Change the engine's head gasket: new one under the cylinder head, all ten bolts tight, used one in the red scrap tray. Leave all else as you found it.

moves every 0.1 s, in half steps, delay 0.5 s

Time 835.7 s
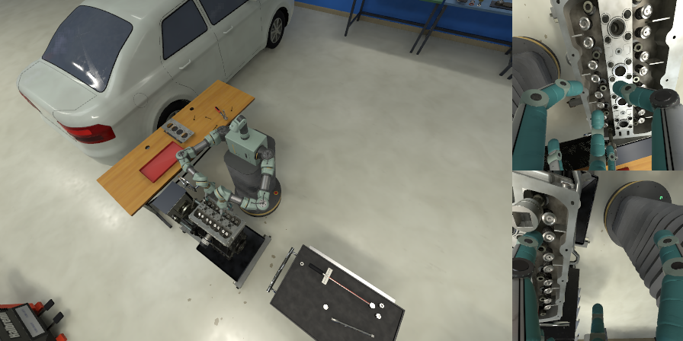C559 R380883428513599505575486564142t500421648i571541647m429541647e329828481 L406876389490598485476483404044t500530646i526485646m474485646e476840384

R556498474t500500499
R565496471t500503502
R566496479t500506503
R562500494t500511505
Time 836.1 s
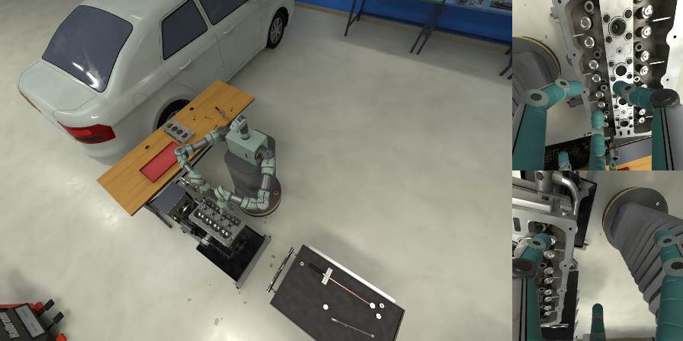C559 R370882433514599505575486565142t500422649i571541647m429541647e324829489 L405876390490598485476483405044t500530646i526485646m474485646e476840384

R523502512t500514506
R476498523t500506502
R447496530t500499500
R441496534
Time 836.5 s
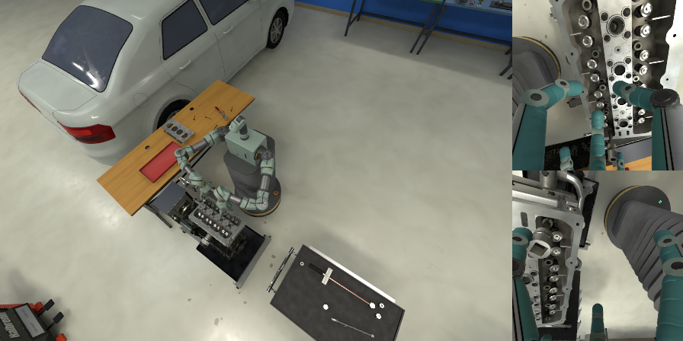C559 R374883429513599505576487564142t500409642i571541647m429541647e327828484 L404876389490598485475483404044t500530646i526485646m474485646e476840384

R436498527
R435496515t500487495
R471496493t500485494
R522498482t500495498
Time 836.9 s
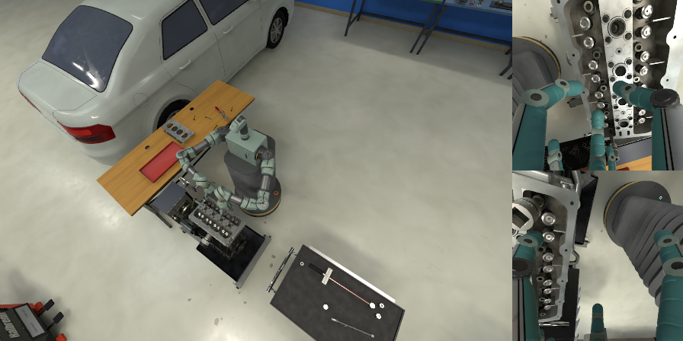C559 R380883428513599505575486564142t500421648i571541647m429541647e329828481 L405876389490598485476483404044t500530646i526485646m474485646e476839384

R555498472t500501501
R563496471t500503501
R564498479
R562500494t500509504
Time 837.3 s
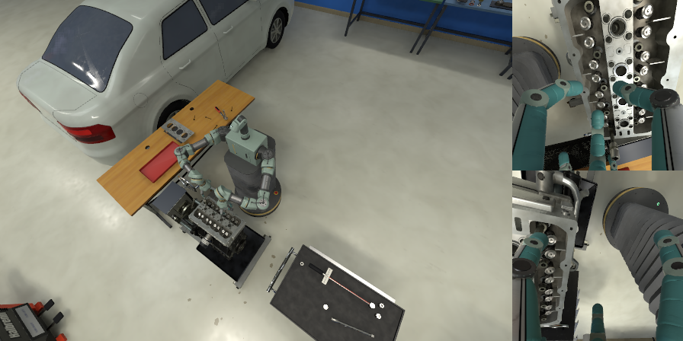C559 R369882433514599505575486565142t500418647i571541647m429541647e323828489 L405876389490598485476483405044t500530646i526485646m474485646e476840384

R525502511t500512505
R478498522t500506503
R447496530t500501500
R439496535t500498499
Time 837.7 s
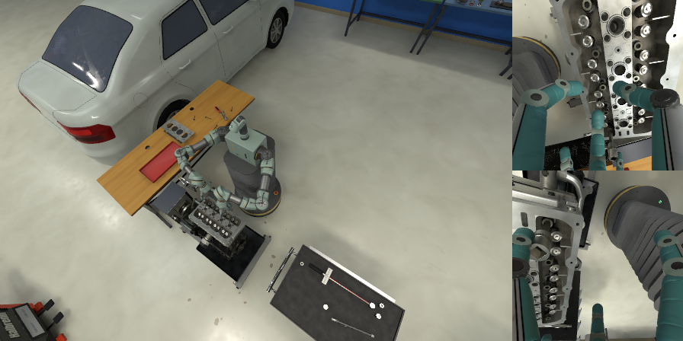C559 R374883429513599505576487564142t500410643i571541647m429541647e327827484 L404876389490598485475483405044t500530646i526485646m474485646e476840384

R434496527t500493497
R433496515t500486495
R469498493t500481494
R520500480t500491497
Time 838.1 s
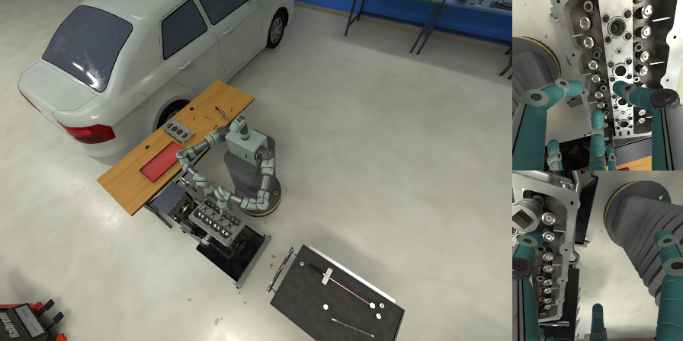C559 R380883428513599505575486564142t500420648i571541647m429541647e329827481 L405876389490598485476483404044t500530646i526485646m474485646e476839384

R557498472t500500501
R565496471t500504502
R566496479t500506502
R562500494t500511504
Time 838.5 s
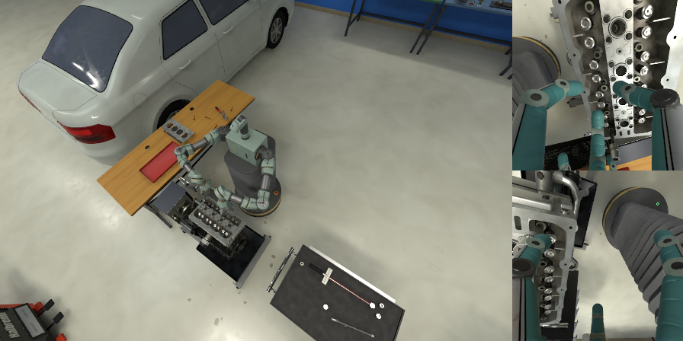C559 R370882433514599505575486565142t500423648i571541647m429541647e324828489 L405876390490598485476483405044t500530646i526485646m474485646e476840384

R526500513t500514505
R478498524
R445496532t500500501
R439496533t500497500
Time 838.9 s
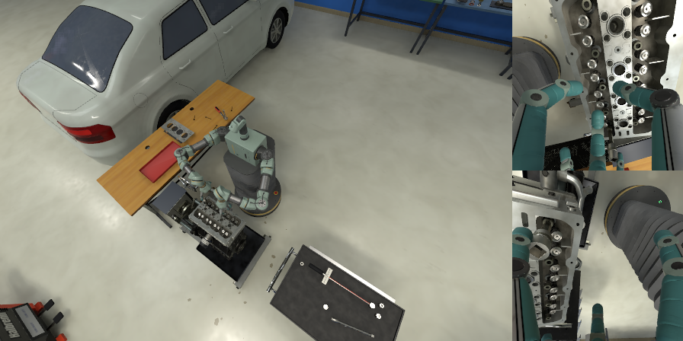C559 R375882428513599505576486564142t500408642i571541647m429541647e328827482 L404876389490598485475483404044t500530646i526485646m474485646e476840384

R432498527t500491497
R433496513t500484494
R469498493t500480493
R520498480e519508468
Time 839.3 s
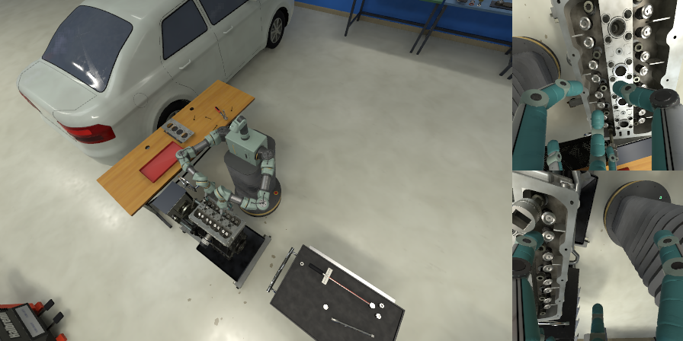C559 R379882429514599505575486565142t500423648i571541647m429541647e328827483 L405876389490598485476483404044t500530646i526485646m474485646e476840384

R555498472t500499500
R565496471t500504502
R564500481t500506502
R560504494t500510504
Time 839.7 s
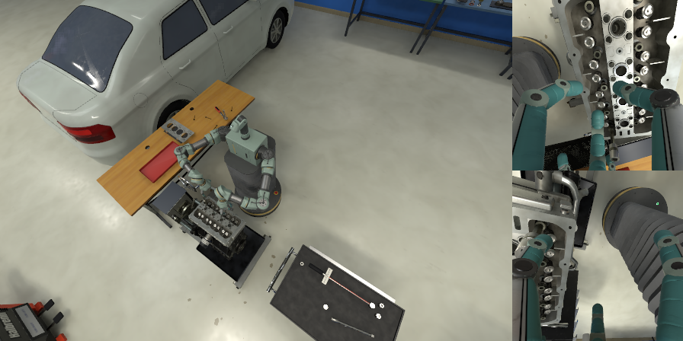C559 R370882433514599505575486565142t500424649i571541647m429541647e324827489 L405876390490598485476483405044t500530646i526485646m474485646e476840384

R523500512t500512505
R476498523t500504502
R447496532t500499500
R439498535
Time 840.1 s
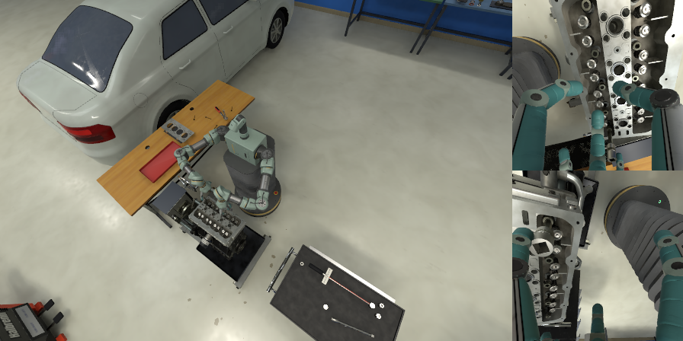C559 R374882428513599505576486564142t500410643i571541647m429541647e327827484 L404876389490598485475483404044t500530646i526485646m474485646e476839384

R434498527t500495498
R431496515t500488496
R448496503t500485494
Rt500495498
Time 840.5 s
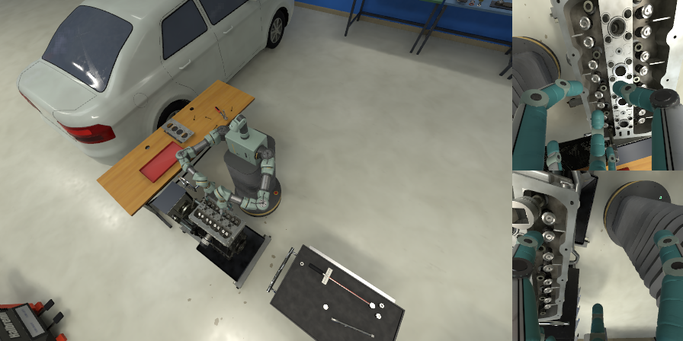C559 R380882428513599505575486564142t500421648i571541647m429541647e329827481 L405876389490598485476483404044t500530646i526485646m474485646e476839384

Rt500501500
hold
hold
hold
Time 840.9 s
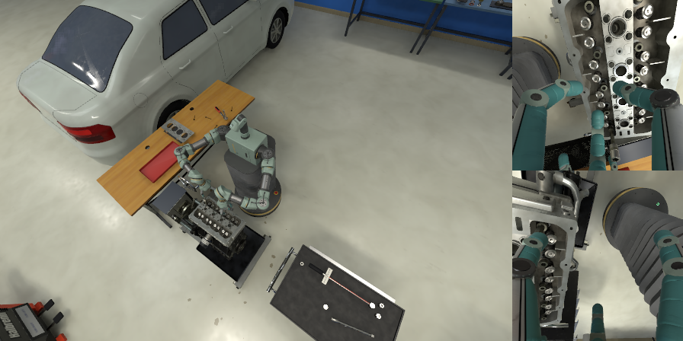C559 R370882433514599505575486565142t500421648i571541647m429541647e324828489 L405876390490598485476483405044t500530646i526485646m474485646e476839384

hold
R523498492
R546498481
R563498471
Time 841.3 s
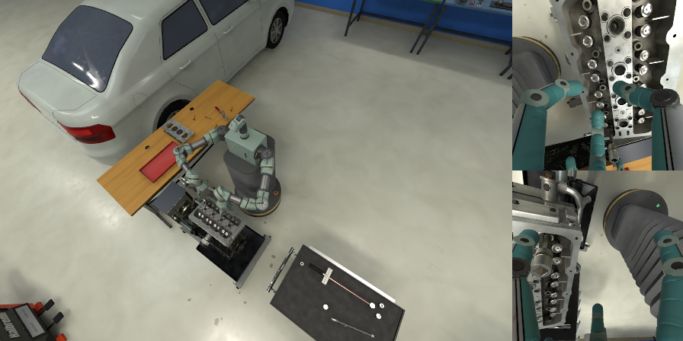C559 R367882433514599505575486564142t500417646i571541647m429541647e323828490 L405876389490598485476483404044t500530646i526485646m474485646e476839384

R561498469
R564498477t500502501
R561500490t500509504
R525500509t500511505
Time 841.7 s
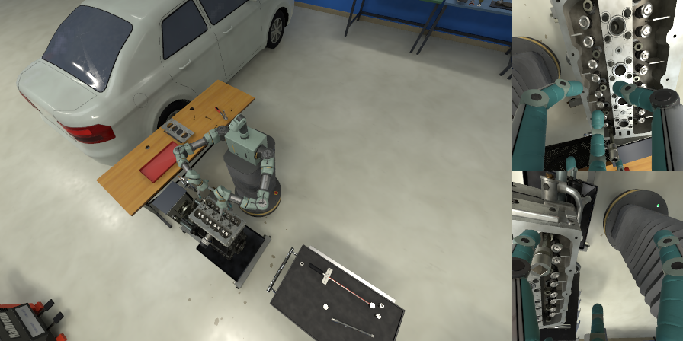C559 R367882433514599505575486564142t500417646i571541647m429541647e323828490 L405876389490598485476483404044t500530646i526485646m474485646e476839384

R478496522t500505502
R447496532t500500499
R439496535t500498499
R435498529
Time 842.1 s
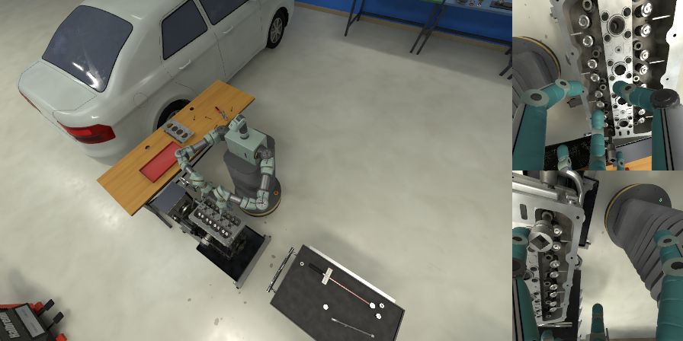C559 R378882427513599505576486564142t500412644i571541647m429541647e330827480 L405876389490598485476483404044t500530646i526485646m474485646e476839384

R433496515t500488496
R469498493t500483495
R520498480t500493498
R555498472t500501500
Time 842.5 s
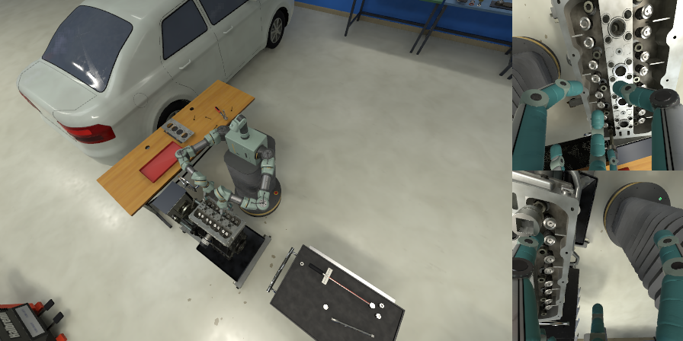C559 R377882430514599506574486565142t500426649i571541647m429541647e326827485 L405876389490598485476483404044t500530646i526485646m474485646e476839384

R565496471t500503501
R566498479
R561498492t500510504
R523500512t500513505
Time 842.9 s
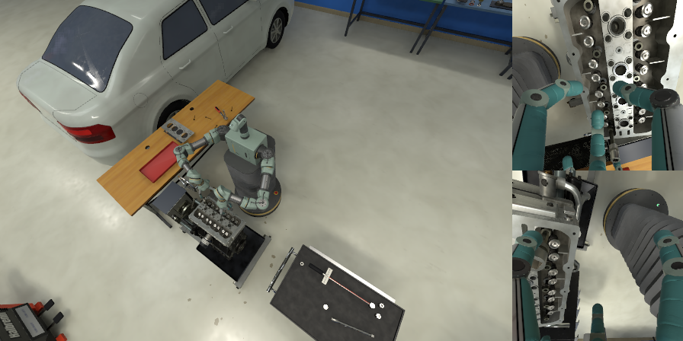C559 R369882432514599505575486564142t500415646i571541647m429541647e324827488 L404876389491598485475483405044t500530646i526485646m474485646e476839384

R478498524e482514524
R447496532t500500501
R441498534t500497500
R432496525t500492498
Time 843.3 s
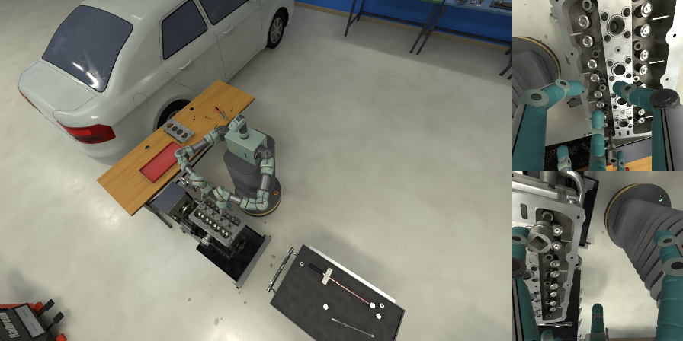C559 R377882427514599505576486564142t500409643i571541647m429541647e328826482 L404876389490598485476483404044t500530646i526485646m474485646e476839384

R433496513t500485495
R469496491t500482493
R520498480
R555498472t500500499
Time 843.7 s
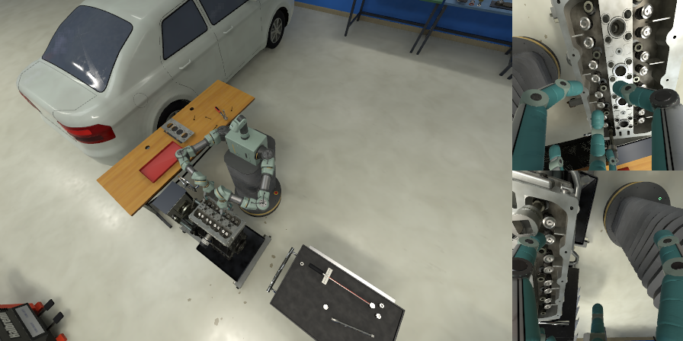C559 R378882431514599505574486565142t500428650i571541647m429541647e326828485 L406876389490598485476483404044t500530646i526485646m474485646e476840384

R563496471t500503501
R564498479t500506503
R562500494t500511505
R525500511t500513506
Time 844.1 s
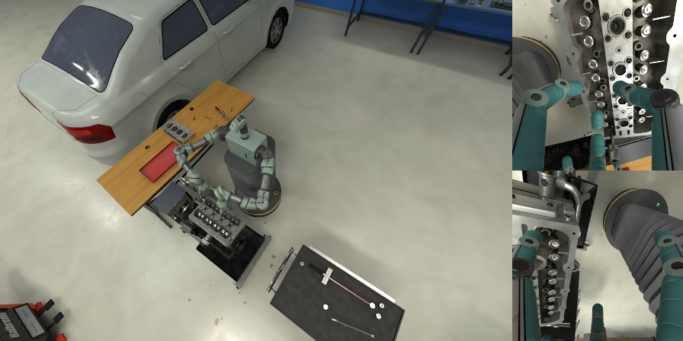C559 R368881433514599505575486564142t500417647i571541647m429541647e323828489 L405876389490598485475483405044t500530646i526485646m474485646e476840384

R478498524t500506502
R447496532t500500499
R439496535t500498499
R436496525t500493498
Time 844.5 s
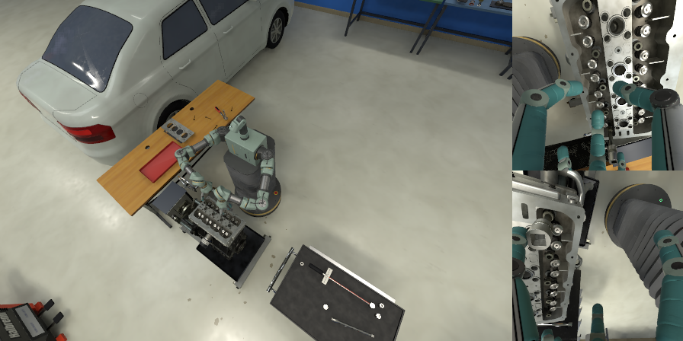C559 R377881427513599505576487564142t500409642i571541647m429541647e328827482 L405876389490598485475483404044t500530646i526485646m474485646e476839384

R435496513t500487496
R473498493t500484495
R522500482t500495498
R556498474t500501500
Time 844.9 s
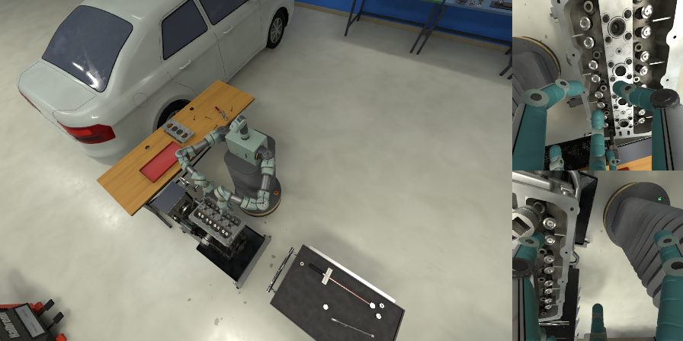C559 R378881430514599505575486565142t500425649i571541647m429541647e327827483 L405876389490598485476483404044t500530646i526485646m474485646e476840384

R563496471t500503501
R564498479t500504502
R561500492t500509504
R525502511t500512505
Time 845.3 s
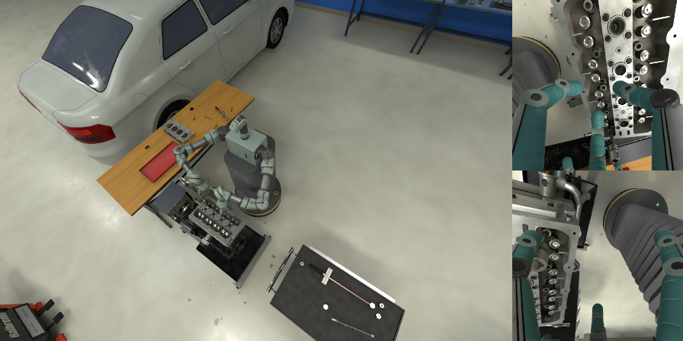C559 R368881433514599505575486564142t500416646i571541647m429541647e324827489 L405876389490598485475483405044t500530646i526485646m474485646e476840384

R478498522
R447496532t500501500
R439496535t500498499
R434496527t500492498
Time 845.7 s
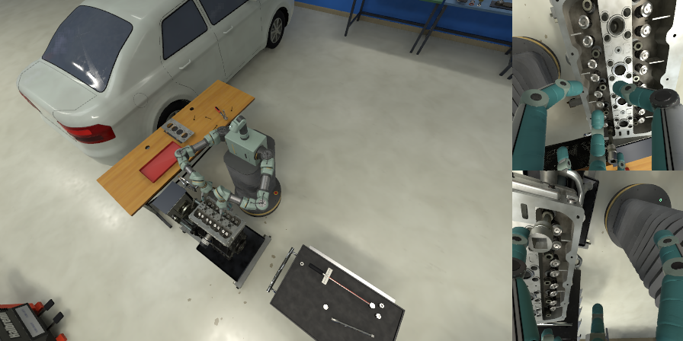C559 R377881428513599505576486564142t500409643i571541647m429541647e328826482 L405876389490598485475483404044t500530646i526485646m474485646e476839384

R435496513t500486496
R469498491t500482494
R520498480t500493497
R555498472t500501500
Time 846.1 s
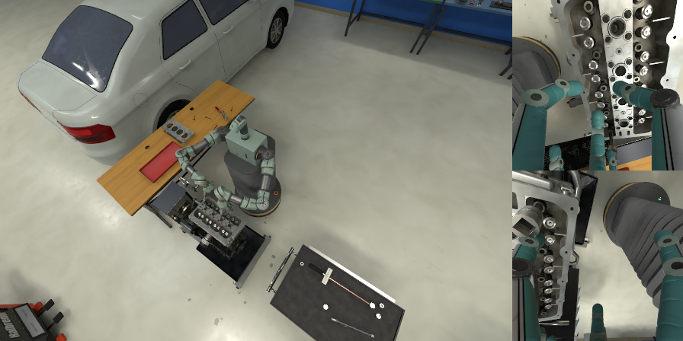C559 R378881430514599505575486565142t500425649i571541647m429541647e328826483 L405876389490598485476483404044t500530646i526485646m474485646e476839384

R565496471
R566496479t500505502
R564498493t500511505e526510463
R526500513t500514506
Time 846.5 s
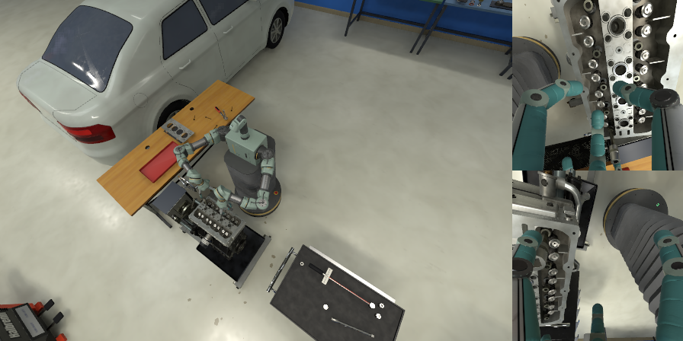C559 R368881433514599505575486564142t500417646i571541647m429541647e324827489 L405876389490598485475483405044t500530646i526485646m474485646e476840384

R478498524
R445496532t500501500
R439496535t500497499
R432498527t500491497
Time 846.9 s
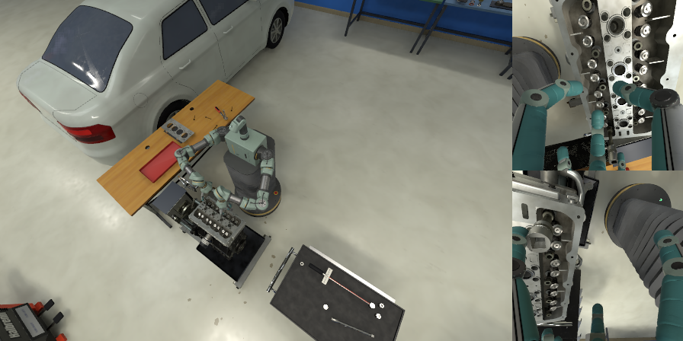C559 R377881427513599505576486564142t500408642i571541647m429541647e328826482 L404876389490598485475483404044t500530646i526485646m474485646e476839384

R429498513t500484495
R446498502t500481493
R476496499t500491497
Rt500501500
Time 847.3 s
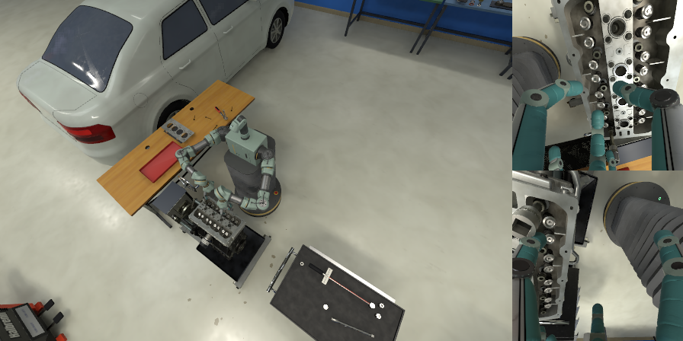C559 R378881431514599506574486565141t500429650i571541647m429541647e326827485 L406876389490598485476483404044t500530646i526485646m474485646e476840384

hold
hold
hold
hold
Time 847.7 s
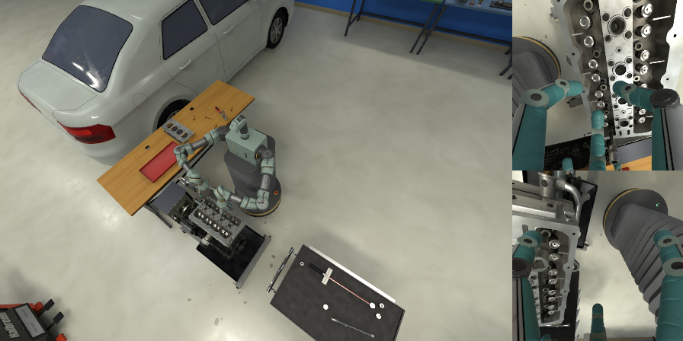C559 R367881433514599505575486564142t500417646i571541647m429541647e323827490 L405876389490598485475483405044t500530646i526485646m474485646e476840384

R515500490
R532500479
R547498471
R549498471
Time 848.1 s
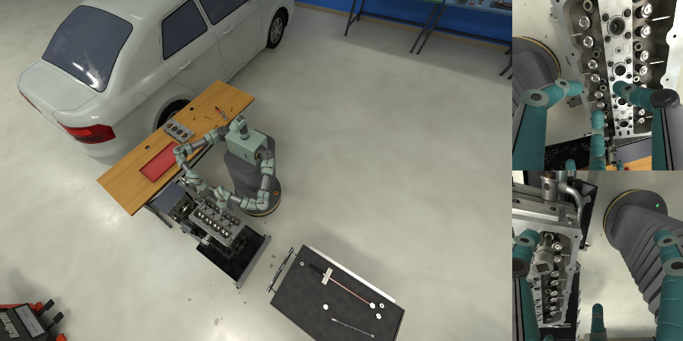C559 R367880433514599505575486564142t500418646i571541647m429541647e323827490 L405876389490598485476483404044t500530646i526485646m474485646e476839384

R551496471t500501501
R554498476
R558502496t500507503
R550506519
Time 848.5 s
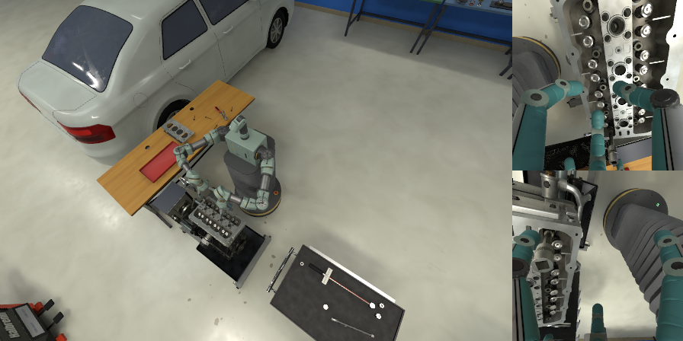C559 R369881432514599505575486564142t500418646i571541647m429541647e324827488 L405876389490598485476483404044t500530646i526485646m474485646e476840384

R519504532t500501500
R483500534t500499500
R457498531
R449496531
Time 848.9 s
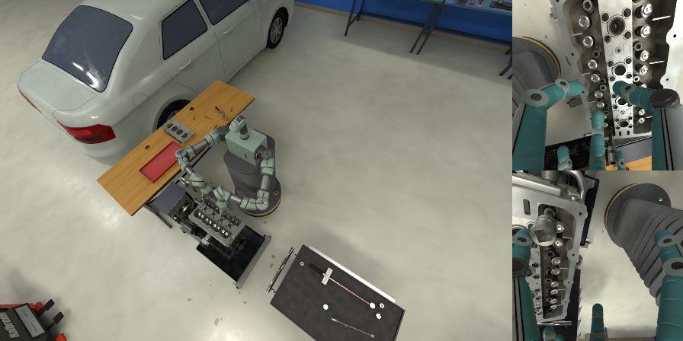C559 R378881426514599506575486564142t500417646i571541647m429541647e330826479 L405876389490598485476483404044t500530646i526485646m474485646e476839384

R449498533
R445498530t500496498
R443494508t500493497
R450490485
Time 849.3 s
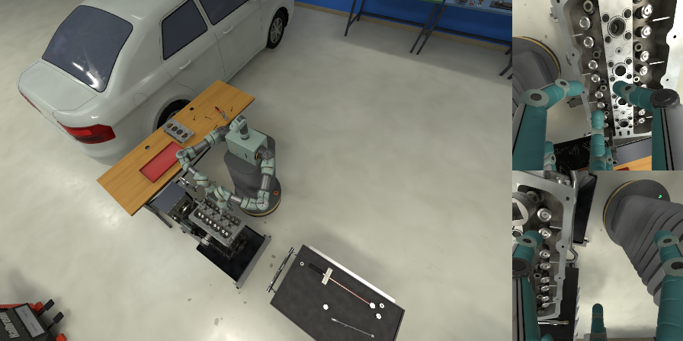C559 R382882430513599505575486564142t500419647i571541647m429541647e329826481 L405876389490598485476483404044t500530646i526485646m474485646e476839384

R483490472t500499500
R519494470t500501500
R547496473
R551498473
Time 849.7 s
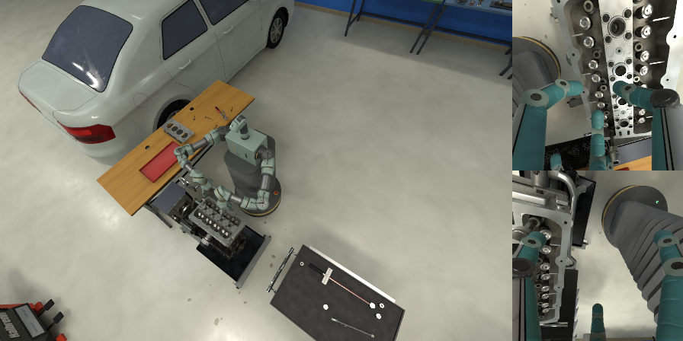C559 R374882435514599505575486564142t500421648i571541647m429541647e324827489 L405876389490598485476483404044t500530646i526485646m474485646e476840384

R551498473
R556498476
R562502498t500508504
R554504520t500508504
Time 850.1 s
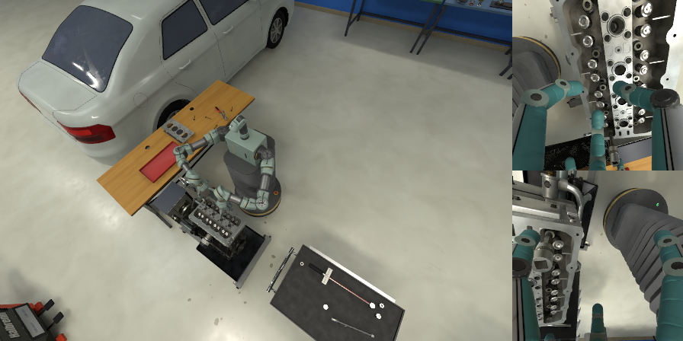C559 R370881431514599506575486564142t500418646i571541647m429541647e325826486 L405876389490598485476483404044t500530646i526485646m474485646e476840384

R520504534t500502501
R481500534t500499500
R455498531t500498499
R449498529
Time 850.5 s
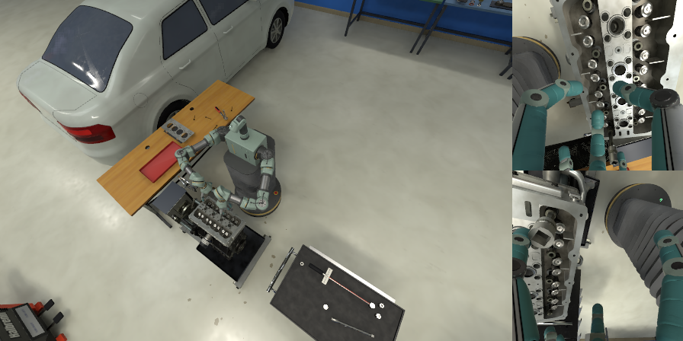C559 R377881426513599505575486564142t500413644i571541647m429541647e329826481 L405876389490598485476483404044t500530646i526485646m474485646e476839384

R451498531
R449496527t500495498
R445492508t500493497
R452490487t500497499
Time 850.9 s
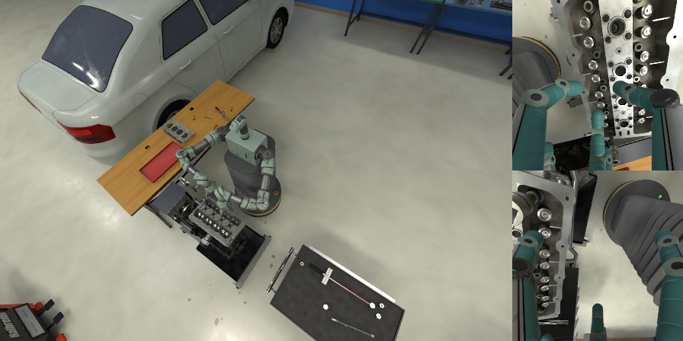C559 R382882430513599505575486564142t500419647i571541647m429541647e329826481 L405876389490598485476483404044t500530646i526485646m474485646e476839384

R483490472t500499500
R519494470t500501501e521508466
R545498473
R552498474t500501500
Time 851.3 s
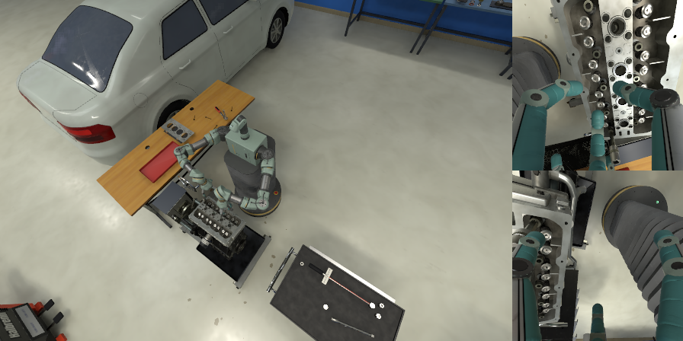C559 R373881435514599505575486564142t500420647i571541647m429541647e324826489 L405876389490598485476483404044t500530646i526485646m474485646e476840384

R551498473
R556498474t500504501
R560502496t500507503
R554504520t500506503
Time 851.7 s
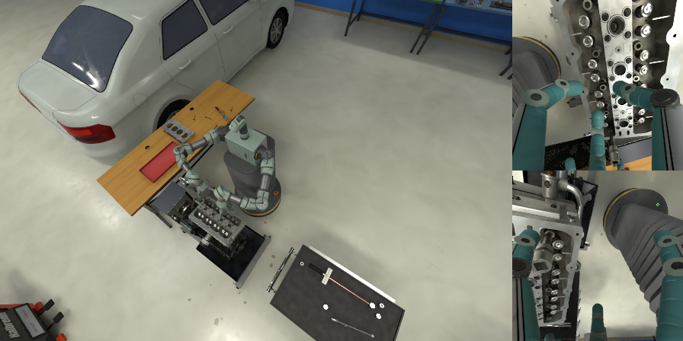C559 R370880431514599505575486564142t500417647i571541647m429541647e325827486 L405876389490598485476483404044t500530646i526485646m474485646e476840384

R522502534t500501501
R483500534
R455498531t500499499
R449498531
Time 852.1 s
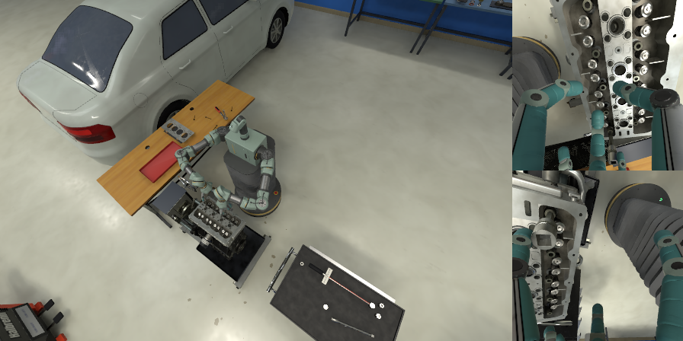C559 R377881426514599505576486564142t500414645i571541647m429541647e329826481 L405876389490598485476483404044t500530646i526485646m474485646e476840384

R449498531
R445498528t500493497
R440494506t500490497
R444492486
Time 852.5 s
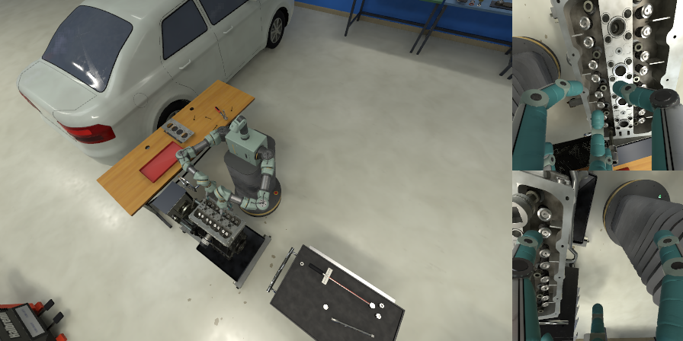C559 R382881430513599505575486564142t500419647i571541647m429541647e329826481 L405876389490598485476483404044t500530646i526485646m474485646e476840384

R462490480t500499500
hold
hold
Rt500501500
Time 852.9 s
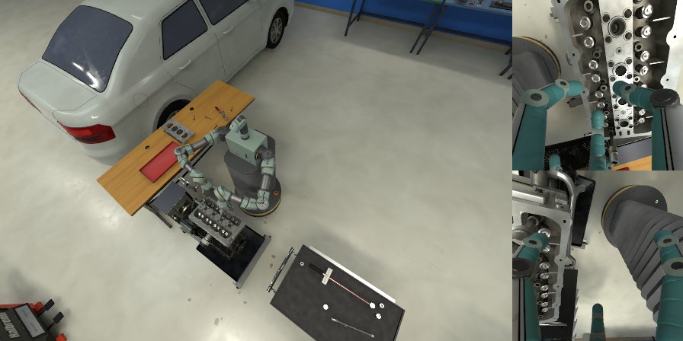C559 R374881435514599505575486565142t500422648i571541647m429541647e324827488 L405876389490598485476483404044t500530646i526485646m474485646e476840384

R502498502
hold
hold
hold
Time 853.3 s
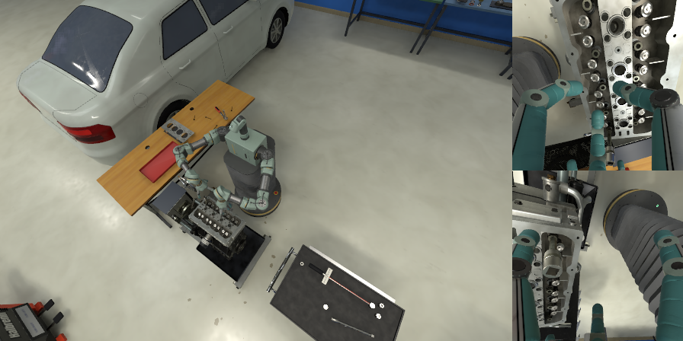C559 R366880432514599505575486564142t500417646i571541647m429541647e323827490 L405876389490598485476483404044t500530646i526485646m474485646e476840384

R504498500
hold
hold
hold
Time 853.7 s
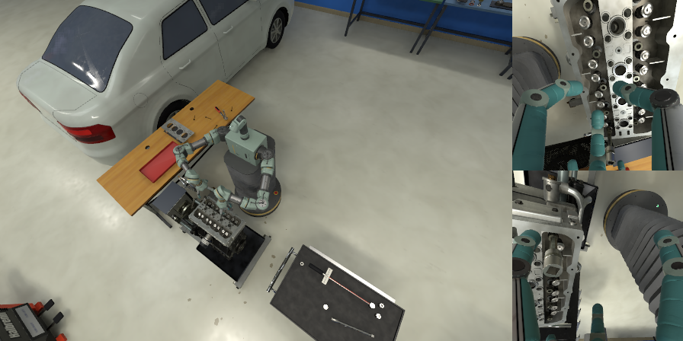C559 R366880432514599505575486564142t500418646i571541647m429541647e323827490 L405876389490598485476483404044t500530646i526485646m474485646e476840384

hold
R499466512 L466496526498512498500
R492442521 L433496549498524496500
R462440538 L405494570495532494500
